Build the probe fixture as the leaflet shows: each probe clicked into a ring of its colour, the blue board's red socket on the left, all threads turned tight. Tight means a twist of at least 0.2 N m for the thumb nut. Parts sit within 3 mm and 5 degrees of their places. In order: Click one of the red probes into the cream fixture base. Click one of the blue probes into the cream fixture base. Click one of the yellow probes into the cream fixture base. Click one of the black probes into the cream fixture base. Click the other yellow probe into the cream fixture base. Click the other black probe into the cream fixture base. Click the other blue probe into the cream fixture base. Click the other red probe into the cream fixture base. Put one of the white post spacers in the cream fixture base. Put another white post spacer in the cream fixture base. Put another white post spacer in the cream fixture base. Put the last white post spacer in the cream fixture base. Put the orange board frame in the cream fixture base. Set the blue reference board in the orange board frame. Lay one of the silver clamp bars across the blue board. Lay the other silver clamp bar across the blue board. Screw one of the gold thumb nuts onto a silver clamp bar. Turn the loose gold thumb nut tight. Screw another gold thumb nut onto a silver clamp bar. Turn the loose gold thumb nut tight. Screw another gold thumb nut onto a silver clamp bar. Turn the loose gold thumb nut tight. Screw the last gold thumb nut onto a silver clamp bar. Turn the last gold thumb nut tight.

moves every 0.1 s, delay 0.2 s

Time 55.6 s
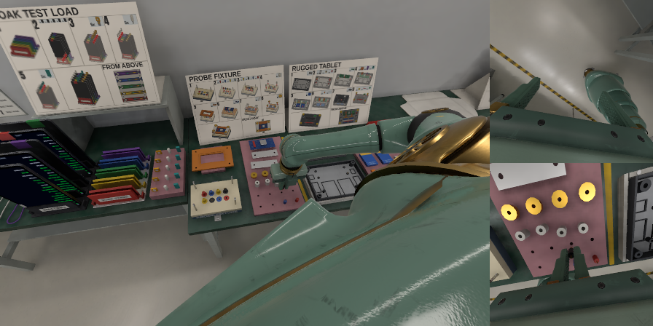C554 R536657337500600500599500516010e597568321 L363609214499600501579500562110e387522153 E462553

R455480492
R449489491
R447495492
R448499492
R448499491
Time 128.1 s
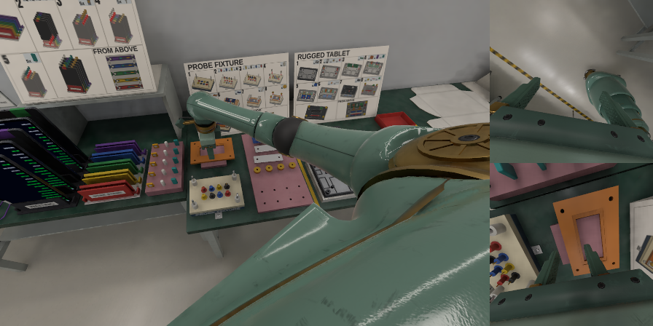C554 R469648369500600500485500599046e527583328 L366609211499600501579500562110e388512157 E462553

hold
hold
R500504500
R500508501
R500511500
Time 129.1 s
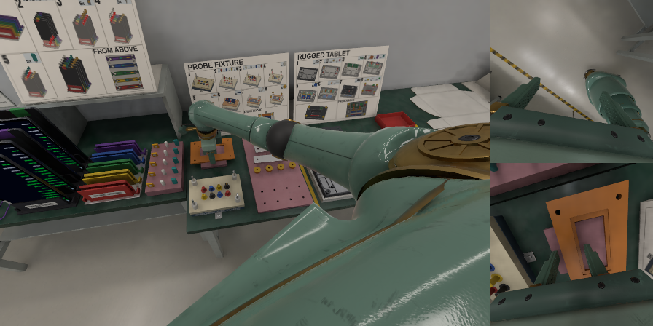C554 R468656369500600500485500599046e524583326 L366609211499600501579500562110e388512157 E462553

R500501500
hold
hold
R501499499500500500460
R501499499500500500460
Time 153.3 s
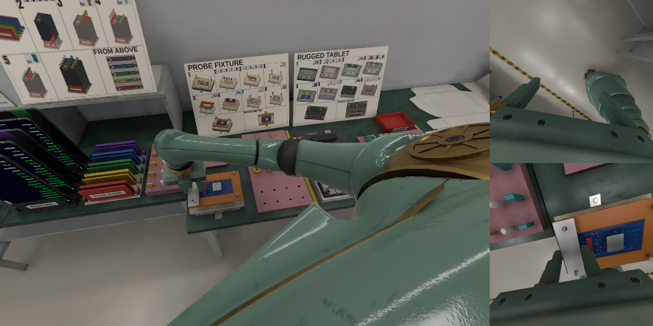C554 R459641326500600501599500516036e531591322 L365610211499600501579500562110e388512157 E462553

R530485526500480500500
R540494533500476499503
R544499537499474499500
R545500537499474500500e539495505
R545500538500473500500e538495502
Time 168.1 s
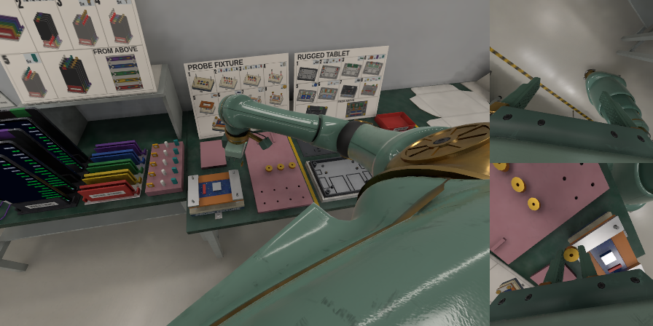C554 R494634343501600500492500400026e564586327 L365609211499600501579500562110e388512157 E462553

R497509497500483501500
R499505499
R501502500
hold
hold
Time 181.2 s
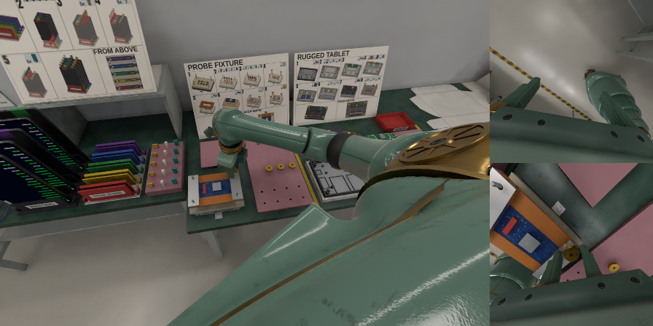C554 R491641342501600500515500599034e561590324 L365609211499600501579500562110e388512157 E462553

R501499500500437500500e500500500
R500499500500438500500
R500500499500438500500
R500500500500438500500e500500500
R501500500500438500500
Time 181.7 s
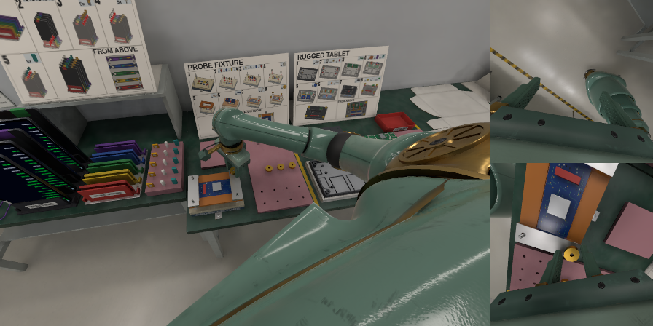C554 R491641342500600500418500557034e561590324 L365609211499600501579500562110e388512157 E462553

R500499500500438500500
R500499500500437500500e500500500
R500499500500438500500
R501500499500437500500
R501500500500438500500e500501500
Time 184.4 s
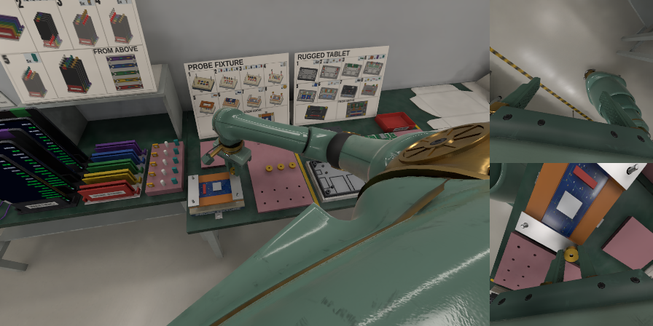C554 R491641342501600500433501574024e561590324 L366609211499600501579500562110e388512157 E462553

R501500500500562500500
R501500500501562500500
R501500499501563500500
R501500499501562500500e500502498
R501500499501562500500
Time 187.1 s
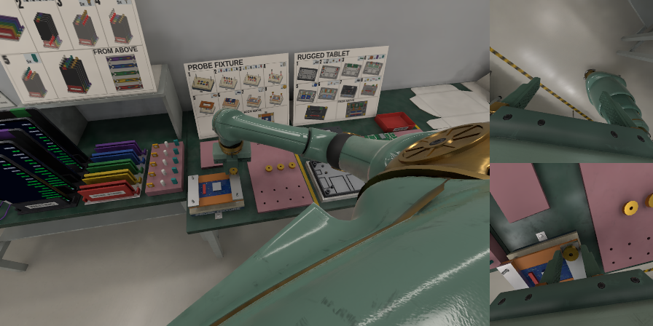C554 R491641342501600500596499528034e561591323 L365609211499600501579500562110e388512157 E462553

R501500500500437500500
R500499500500438500500e500501500
R500499500500438500500
R500500500500438500500
R501500500500438500500
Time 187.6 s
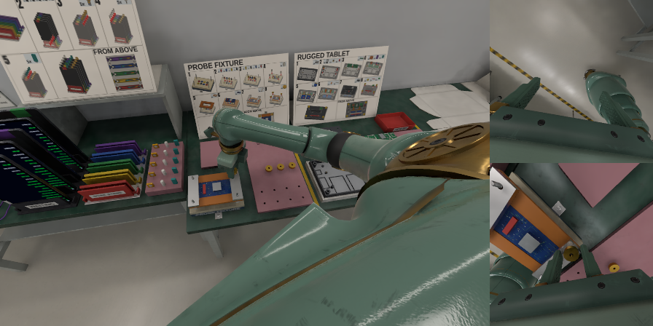C554 R491641342500600500516500599034e561591323 L365609211499600501579500562110e388512157 E462553

R501500500500437499500e499500499
R500499500500437500500
R500499500500437500500
R500500500500438500500
R500500500500437500500e500502499
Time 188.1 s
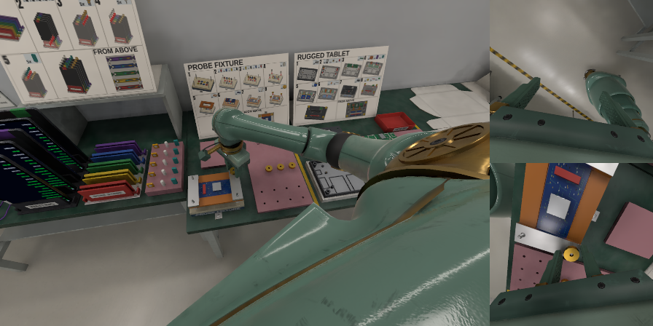C554 R491642342501600500418501557034e561590324 L365610211499600501579500562110e388512157 E462553

R501500500500438500500
R501500499500438500500
R500499500500438500500
R500499500500437500500e500500500
R500500500500438500500
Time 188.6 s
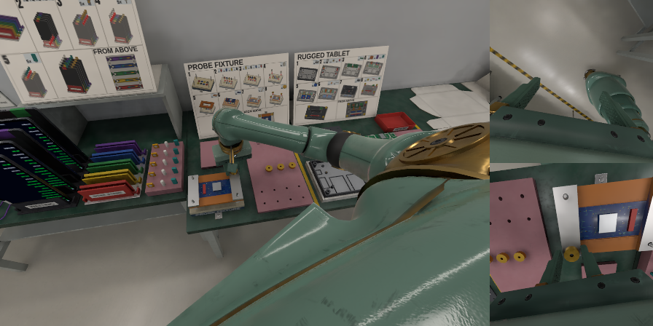C554 R491641342501600500413501450034e561590324 L365609211499600501579500562110e388512157 E462553

R500500499500441500500
R501499500500456500500
R501499500499475500466
R500500500499489500500
hold
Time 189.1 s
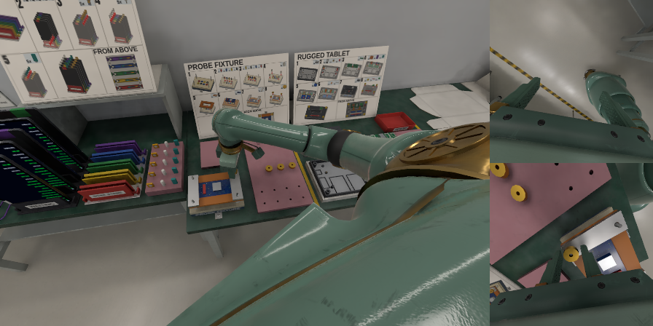C554 R491641342501600500490500401033e561589325 L365609211499600501579500562110e388512157 E462553

hold
hold
hold
R500500500500525500500e499504497
R500500500500550500500
R500500500501562500500
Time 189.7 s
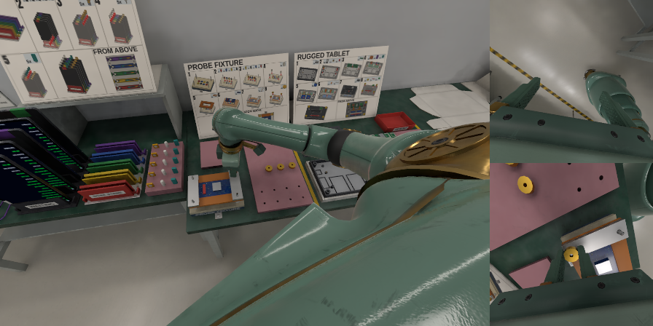C554 R491641342501600500493500400024e561590324 L365609211499600501579500562110e388512157 E462553

R500500500501563500500
R500500500501562500500e500502498
R500500500501562500500
R500500500501562500500
R500500500501563500500
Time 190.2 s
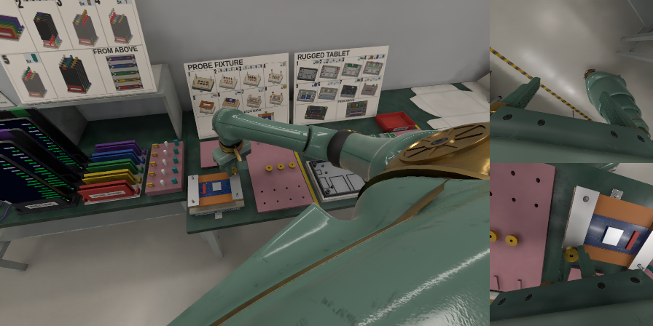C554 R491641342501600500408500461024e561590324 L365609211499600501579500562110e388512157 E462553

R500500500501563500500e499502498
R501500500500563500500
R501500500500562500500
R501500500500562500500e500501499
R501500500501562500500
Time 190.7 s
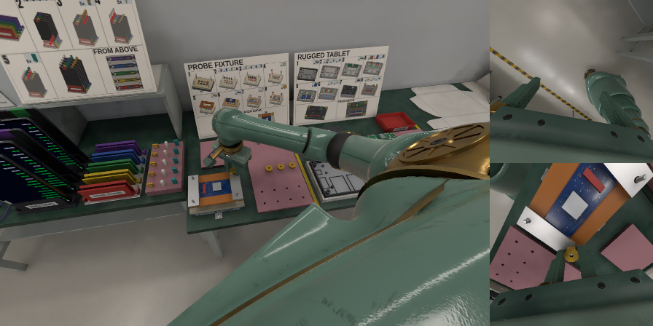C554 R491641342501600500425501566024e561590324 L366609211499600501579500562110e388512157 E462553

R501500500501563500500
R501500500501563500500e500502499
R501500500500562500500
R501500499500562500500
R501500499501562500500e500501498
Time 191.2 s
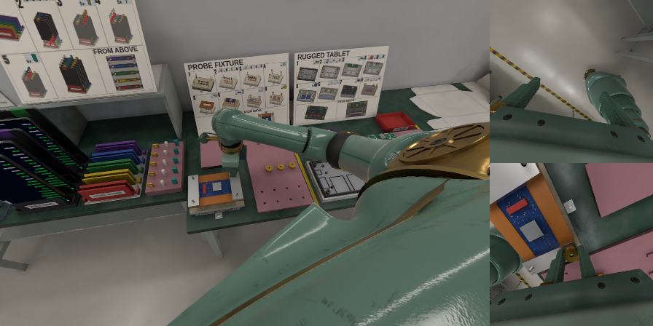C554 R491641342501600500527500596024e561591323 L366609211499600501579500562110e388512157 E462553

R501500499501563500500
R501500499500562500500
R501500499500563500500
R501500499500562500500e500502498
R501500499500562500500
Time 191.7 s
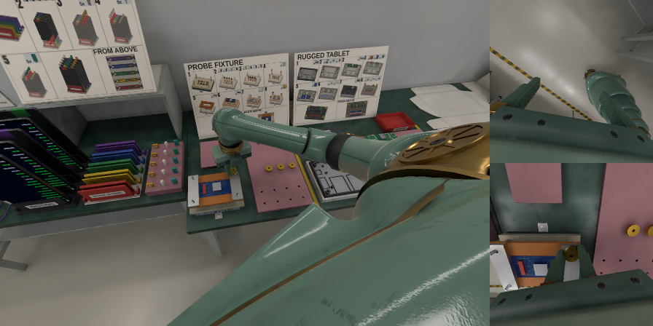C554 R491641342501600500598499517024e561591323 L365609211499600501579500562110e388512157 E462553

R501500499500560500500
R500500499500544500500
R500500499500526500510
R500500499500511500500
R500500499501504500500
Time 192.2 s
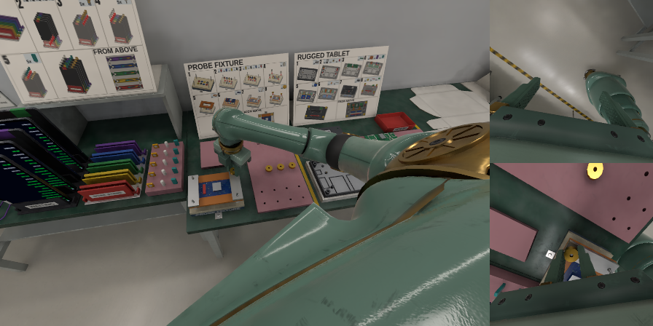C554 R491642342501600500572499430027e560591323 L365609211499600501579500562110e388512157 E462553

hold
hold
hold
R500499500499477500500e499502498
R500499500499453500500
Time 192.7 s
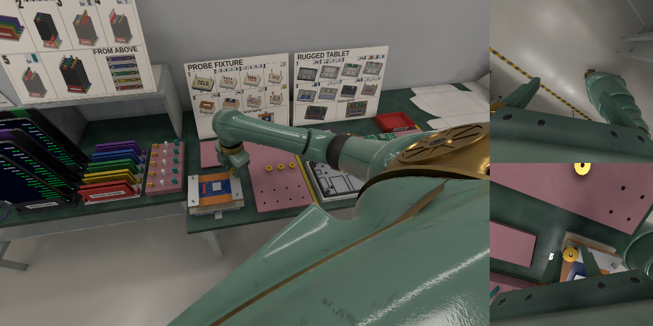C554 R491642342501600500567500426034e561591323 L365609211499600501579500562110e388512157 E462553

R501500500500442500500
R501500500500442500500
R500500500500442500500e500501500
R500500500500442500500
R500500500500442500500
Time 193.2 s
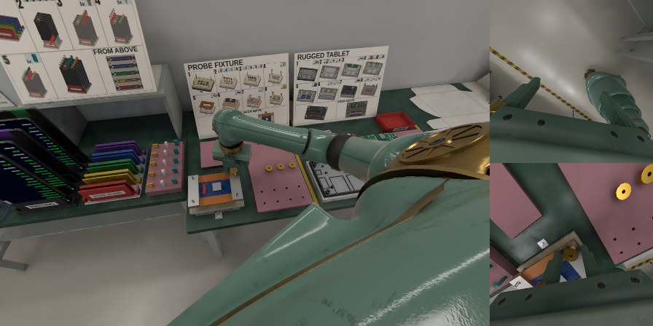C554 R491642342501600500600499500034e561591323 L365609211499600501579500562110e388512157 E462553

R500499500500442500500
R500499500500442500500e499500500
R501499500500442499500
R501500500500442499500
R500500500500442500500e500500500
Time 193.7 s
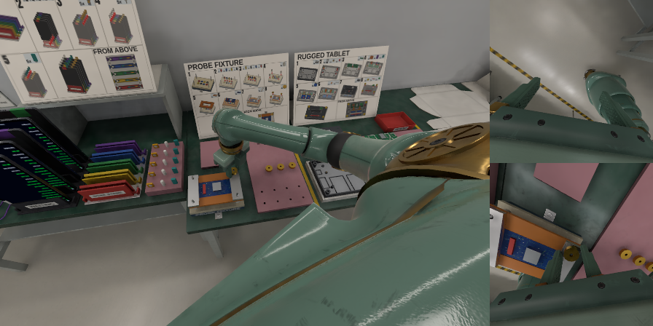C554 R491641342500600500550500587034e561591323 L365609211499600501579500562110e388512157 E462553

R500500500500442500500
R500500499500442500500
R500499500500441500500e500500500
R501499500500442500500
R501500500500441500500
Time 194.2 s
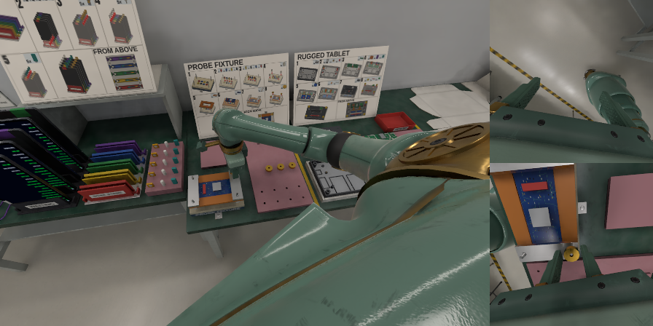C554 R491642342500600500450500587034e561590324 L365609211499600501579500562110e388512157 E462553

R500500500500442500500e499500500
R500500500500442499500
R500500500500441500500
R500499500500442500500
R501499500500446500500e500501499
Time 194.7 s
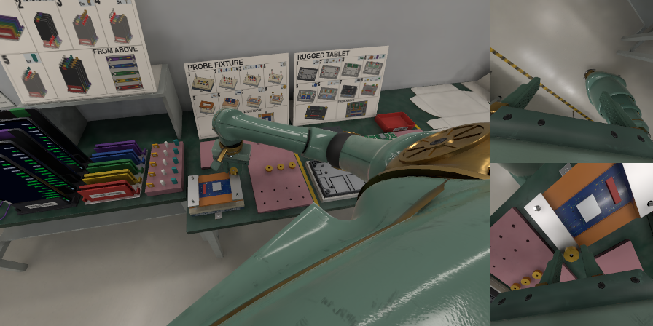C554 R491642342501600500400501499034e561590324 L365609211499600501579500562110e388512157 E462553

R501499499500459500500
R500500499500475500466
R500500500500489500500
hold
hold
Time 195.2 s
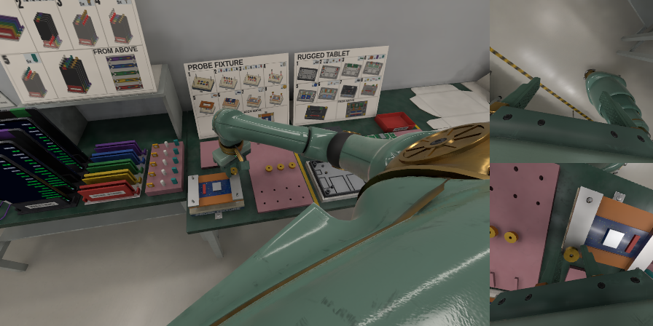C554 R491642342501600500426501433025e561590324 L365609211499600501579500562110e388512157 E462553

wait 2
R500500500500522500500
R500500500500545500500
R500500500500556500500e500502499
R500500500500557500500
R500500500501557500500
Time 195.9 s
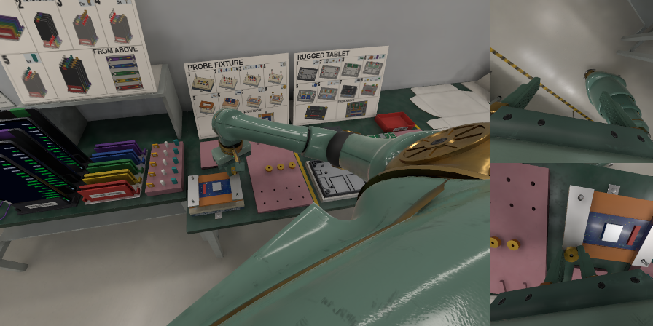C554 R491642342501600500406501467024e561590324 L365609211499600501579500562110e388512157 E462553

R500500500501557500500
R501500500501557500500e500502497
R501500500501557500500
R501500500501556500500
R501500500501557500500
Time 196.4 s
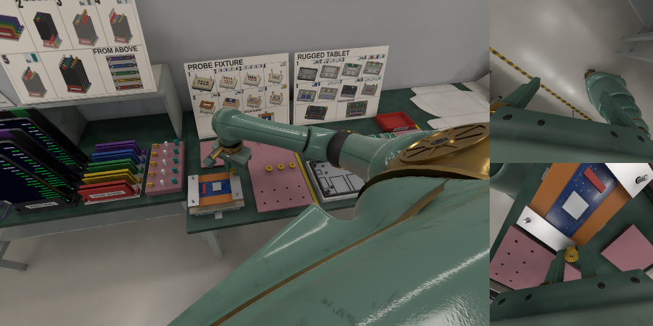C554 R491642342501600500423501563024e561591323 L366609211499600501579500562110e388512157 E462553

R501500500501557501500e501502498
R501500500501557500500
R501500500500557500500
R501500499500557500500
R501500499500557500500e500502498
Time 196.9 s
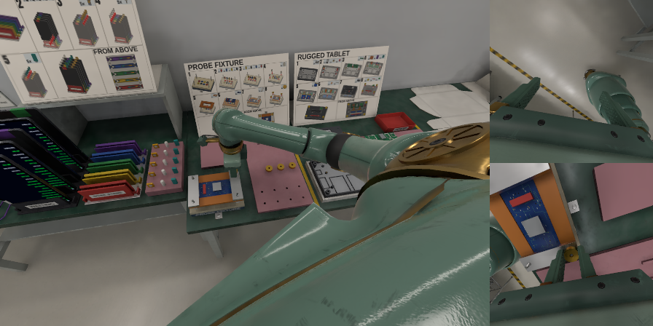C554 R491642342501600500513500599024e561591323 L366609211499600501579500562110e388512157 E462553

R501500499500554500500
R501500499501545500500
R501500499501536500500
R501500499500531500500
R501500499500531500500
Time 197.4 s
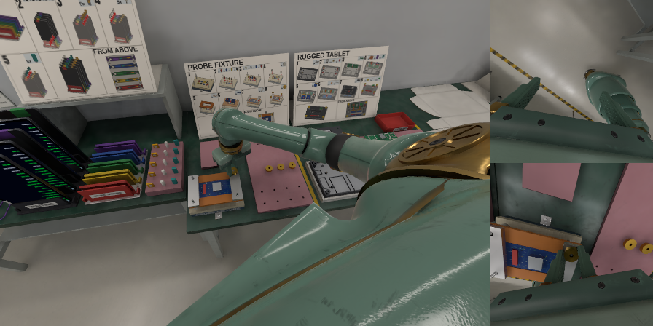C554 R491642342501600500587499549024e561591323 L365609211499600501579500562110e388512157 E462553

R501500499500531500500e500503498
R501500499500528500500
R501500499500519500500
hold
R500499500500500500500
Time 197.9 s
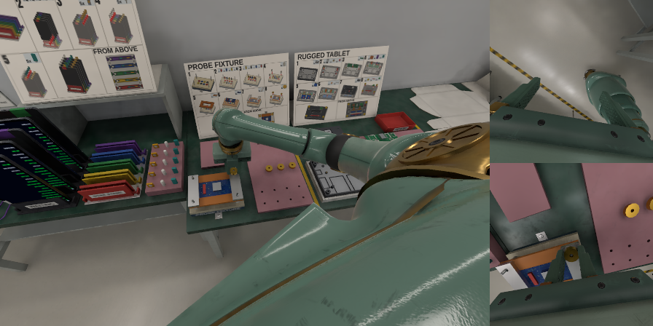C554 R491642342501600500600499501024e561591323 L366609211499600501579500562110e388512157 E462553

hold
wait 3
R501499500500499500511
hold
hold
R500500499
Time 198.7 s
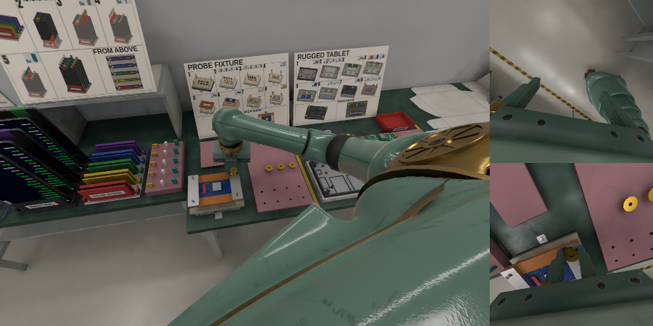C554 R491641342501600500600499499035e561591323 L366609211499600501579500562110e388512157 E462553

hold
R500497499500493500500
R500493500500483500500
R503488502500471500500
R507484503500461500500
R515485506500456500500e514493503
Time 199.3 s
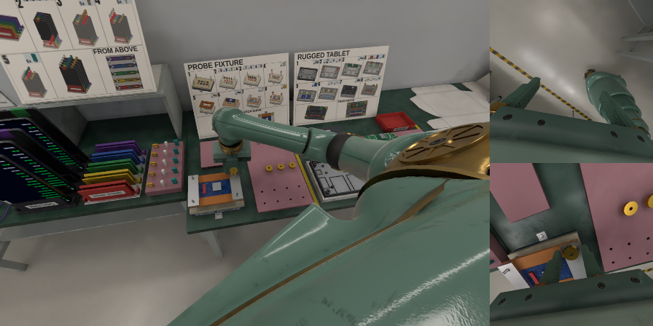C554 R491640342501600500599499515035e561590324 L365609211499600501579500562110e388512157 E462553

R523491509500455500500e520494499
R529497510500455500500e524494497
R530499511500455500500e525494496
R530499511500454499500e524494496
R530499512500454499503e523493496
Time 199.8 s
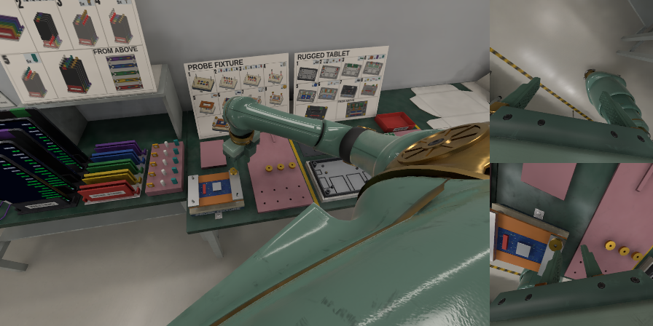C554 R502635346500600500558500581035e572586324 L365609211499600501579500562110e388512157 E462553

R530500512500454500500
R530501511500454500500
R528506510500455500500
R526513510500454499500
R519520508501454499500e508506489
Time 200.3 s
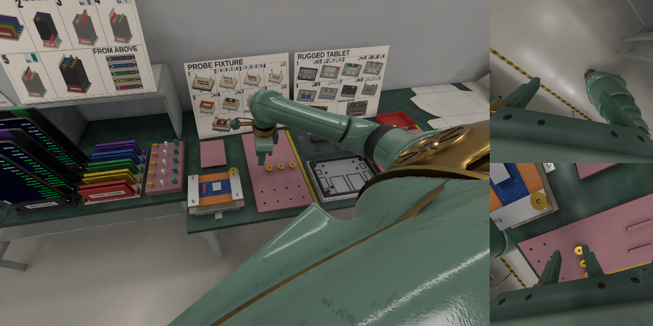C554 R517635352500600500480500598038e583582321 L366609211499600501579500562110e388512157 E462553

R511526504501454500500e501512488
R505527501500459500500e497513490
R501522500500466500500
R499515499500477500500
R500509499
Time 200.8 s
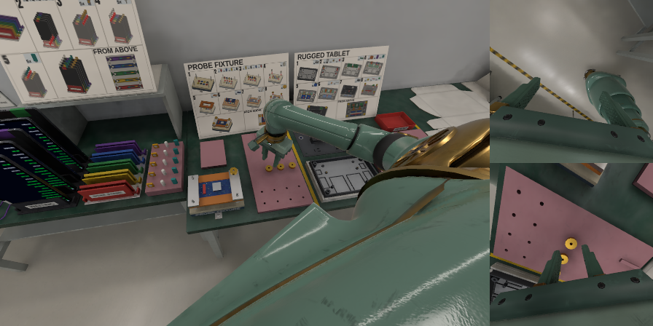C554 R524646355500600499417500556038e584587317 L365609211499600501579500562110e388512157 E462553

R501505500501498500500
R500501500
hold
hold
R500500500
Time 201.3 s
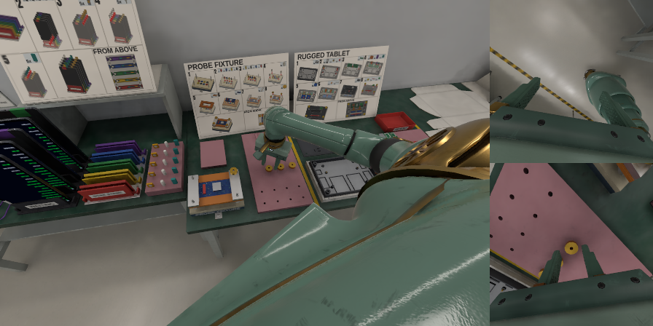C554 R524650355500600500410500544038e584587316 L365609211499600501579500562110e388512157 E462553

R500503500
R500506499
R500510499
R501511499
R501509500
R500506500
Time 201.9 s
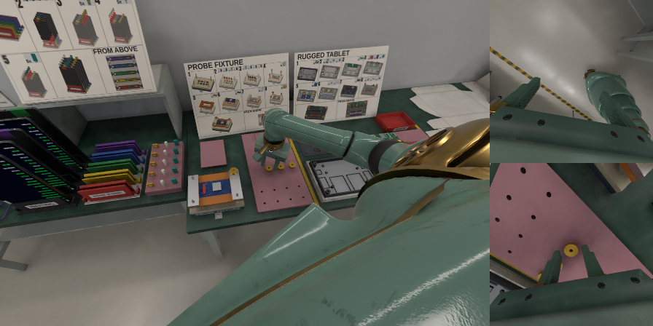C554 R523653354500600500410500544038e583589315 L365609211499600501579500562110e388512157 E462553

R500504500
R500503500
hold
hold
R500499500500500500462
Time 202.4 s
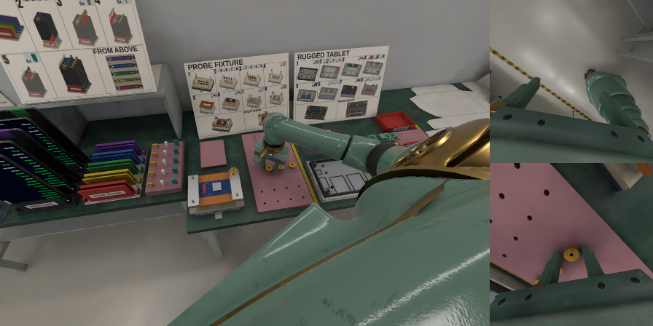C554 R524656355500600500410500544038e582590314 L365609211499600501579500562110e388512157 E462553

hold
hold
hold
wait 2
R500493500500491500500
R500484500500480500500
